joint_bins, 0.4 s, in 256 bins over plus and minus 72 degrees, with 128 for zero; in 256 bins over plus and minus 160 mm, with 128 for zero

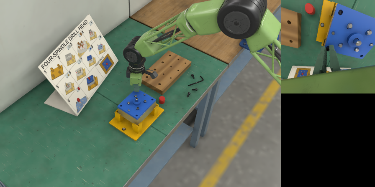R joints 8 48 87 0 45 160, 953 -132 111, 0 0 -100, -20 98 0, 10. Torso joints 657. Base. Camera 633 786 1202, 21 -62 -75, -95 -32 0

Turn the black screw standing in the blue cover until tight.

128 128 128 128 128 139 62 128 128 128 128
